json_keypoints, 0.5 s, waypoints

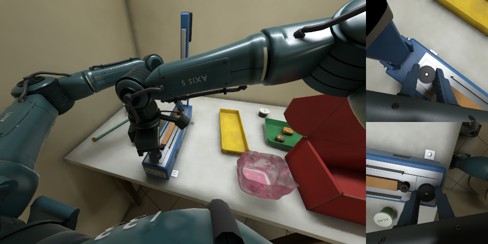R 300 155 96, 0 0 -100, -92 -39 0, 27. L 566 147 98, 18 -43 -88, -92 -40 1, 28. Base. Head 14 40. Camera 112 21 404, 74 19 -65, 25 -97 0
{"right": {"points": [300.7, 155.8, 215.5, 322.1, 164.6, 95.4, 278.8, 146.3, 95.6]}, "left": {"points": [544.6, 198.7, 204.1, 544.3, 137.6, 98.1, 587.9, 156.4, 97.8]}, "base": [0.0, 0.0, 0.000], "head": [0.251, 0.701]}

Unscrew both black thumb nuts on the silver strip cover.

{"right": {"points": [297.2, 152.4, 215.6, 303.2, 172.2, 95.5, 291.7, 131.8, 95.6]}, "left": {"points": [511.5, 161.8, 204.3, 559.2, 126.6, 97.9, 570.8, 167.1, 98.0]}, "base": [-0.2, -0.1, 0.000], "head": [0.251, 0.698]}
